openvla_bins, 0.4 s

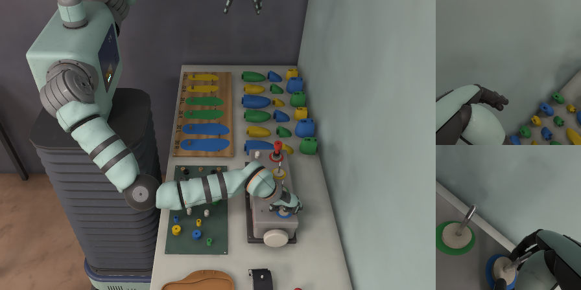R 195 197 1115, 0 65 76, 99 7 -7, 17, tips 14 18 90, 14 58 91, 5 37 56. L 75 -417 1183, 0 72 70, -100 -1 1, 81, tips 13 10 103, 18 -89 104, 3 -90 105. Base. Camera 1873, 0 -72 -70

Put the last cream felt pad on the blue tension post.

128 129 128 128 128 128 61 128 125 128 128 132 129 128 128 128 128 128 128 128 128 128 255 128 128 128 128 128 128 128 128 128 128 128 128
